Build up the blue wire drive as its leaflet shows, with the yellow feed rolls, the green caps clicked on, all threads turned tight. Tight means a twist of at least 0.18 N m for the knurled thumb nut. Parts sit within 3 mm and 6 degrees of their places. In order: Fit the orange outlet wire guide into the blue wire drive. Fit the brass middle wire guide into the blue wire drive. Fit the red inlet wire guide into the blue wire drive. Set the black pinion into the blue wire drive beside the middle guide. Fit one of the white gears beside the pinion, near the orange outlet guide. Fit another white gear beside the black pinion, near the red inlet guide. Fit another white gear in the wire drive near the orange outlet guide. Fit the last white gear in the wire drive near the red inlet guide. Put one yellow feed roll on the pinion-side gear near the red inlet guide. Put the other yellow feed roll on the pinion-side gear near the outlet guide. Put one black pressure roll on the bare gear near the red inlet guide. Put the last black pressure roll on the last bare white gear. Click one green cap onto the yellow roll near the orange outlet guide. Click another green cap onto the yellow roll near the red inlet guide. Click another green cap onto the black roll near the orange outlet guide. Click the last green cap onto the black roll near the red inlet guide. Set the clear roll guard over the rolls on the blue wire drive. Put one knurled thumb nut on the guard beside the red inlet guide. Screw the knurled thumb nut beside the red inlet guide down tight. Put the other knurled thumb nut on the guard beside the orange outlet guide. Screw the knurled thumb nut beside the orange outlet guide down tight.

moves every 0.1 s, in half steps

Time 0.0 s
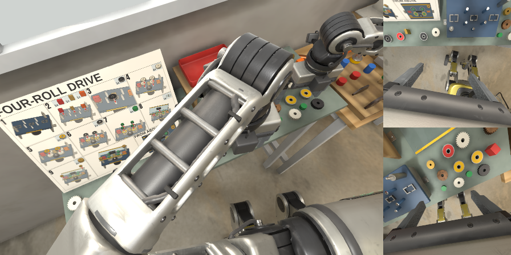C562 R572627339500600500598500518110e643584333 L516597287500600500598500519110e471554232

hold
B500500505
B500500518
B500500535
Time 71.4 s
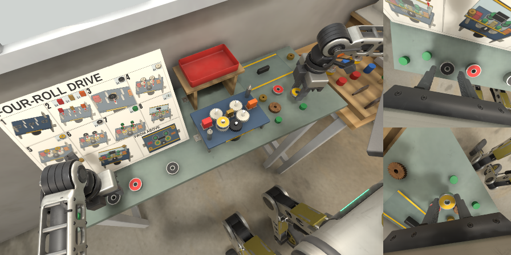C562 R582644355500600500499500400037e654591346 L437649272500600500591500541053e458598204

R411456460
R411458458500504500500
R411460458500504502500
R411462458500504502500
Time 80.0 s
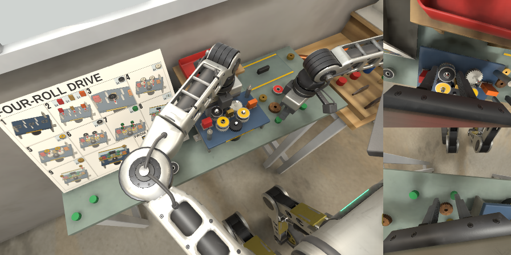C562 R573649338500600500426500432036e645589349 L515638334500600500591500541047e478587272

L487454487
L473450469
L457456448e463476446
L442468432500500500503
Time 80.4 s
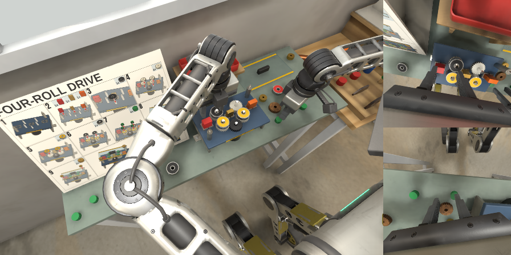C562 R573649338500600500426500432036e645589349 L509628327500600500591500541047e473583265

L435478426
L435500426
L438526428
L442552434498500500503
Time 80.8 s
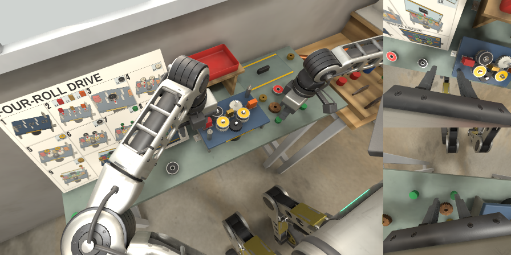C562 R573649338500600500426500432036e645589349 L496627313500600501591500541050e463585247

L445570441
L449576443e477530426
L453574445e483528428
L462558456
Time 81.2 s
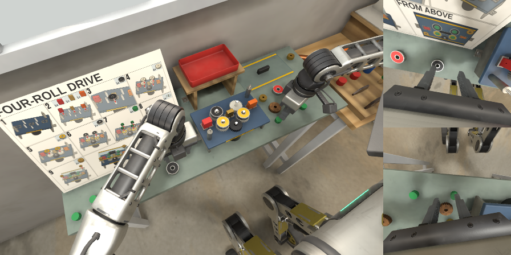C562 R573649338500600500426500432036e645589349 L485642300500600500591500541053e458592231

L474540472
L487522485
L495510493
L496504498
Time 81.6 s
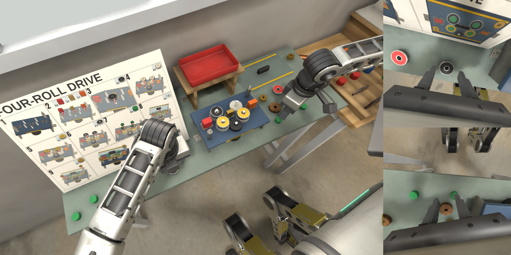C562 R573649338500600500426500432036e645589349 L480649294500600500591500541053e457595226

hold
hold
hold
L500512500
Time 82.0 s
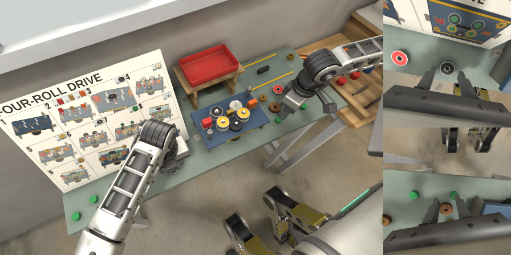C562 R573649338500600500426500432036e645589349 L479650294500600500591500541053e457595225

L500524500
L500532500
L498530500
L500520500
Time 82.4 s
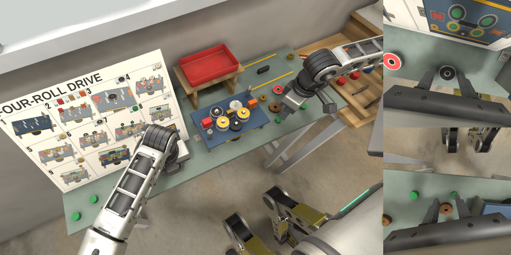C562 R573649338500600500426500432036e645589349 L479656294500600500591500541053e457598225

L500508500
hold
L500502500
L500500500500500500460
